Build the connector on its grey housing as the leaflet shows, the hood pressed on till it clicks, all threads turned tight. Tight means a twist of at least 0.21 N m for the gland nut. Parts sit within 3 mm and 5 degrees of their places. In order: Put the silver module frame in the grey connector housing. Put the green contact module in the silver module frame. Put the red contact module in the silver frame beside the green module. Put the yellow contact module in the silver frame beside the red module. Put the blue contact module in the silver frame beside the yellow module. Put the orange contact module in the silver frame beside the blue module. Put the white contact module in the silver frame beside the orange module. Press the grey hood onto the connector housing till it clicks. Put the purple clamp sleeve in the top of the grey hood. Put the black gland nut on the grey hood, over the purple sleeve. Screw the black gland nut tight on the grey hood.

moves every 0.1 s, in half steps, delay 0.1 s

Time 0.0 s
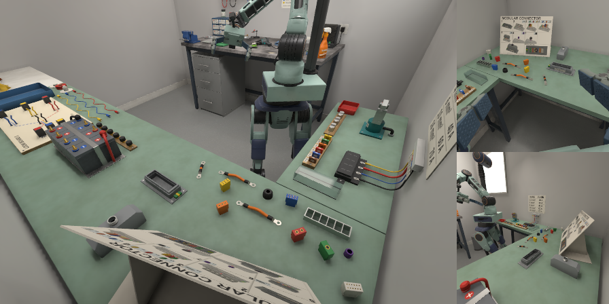C538 R501556495485534407403479508138e587488565

hold
B501499498
B502496494
B504491489
B506486483
B509482477
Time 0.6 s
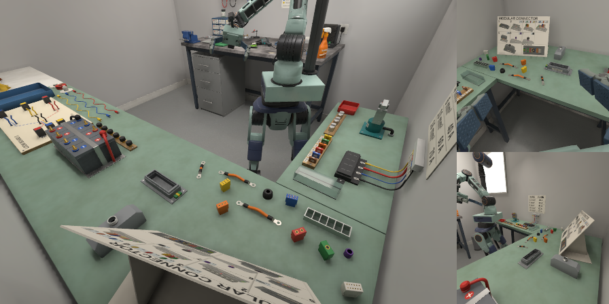C538 R497556495482534408403479511138e585488563

B511478471
B512475467
B513471462
B514469459
B515467457
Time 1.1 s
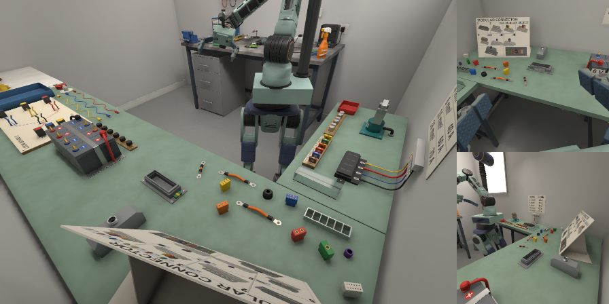C538 R480556499470534411405479524138e577488554

B516464454
B516463452
B517462450
B517462451
B517462451
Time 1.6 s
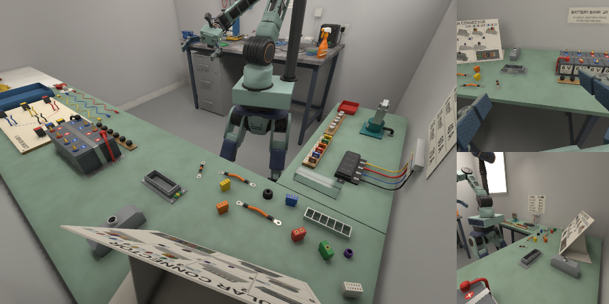C538 R459556508454534418411479541138e564488545

B516463452
B516465453
B515467457
B515468459
B513471463
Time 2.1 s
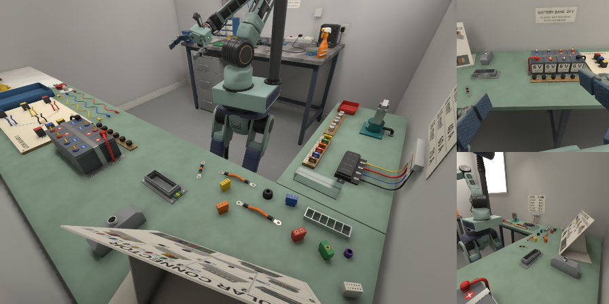C538 R438556522440534428420479557138e550488538

B512475467
B510479472
B508483477
B506487483
B504491489
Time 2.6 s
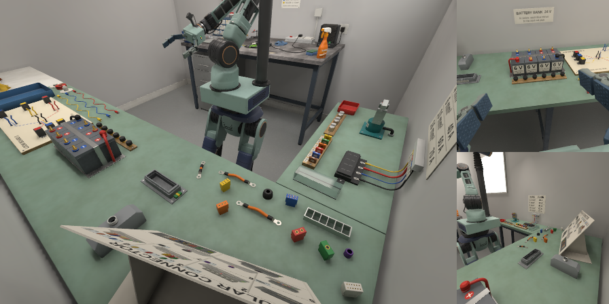C538 R430556529433534434426479564138e542488536

B502496494
hold
hold
hold
hold
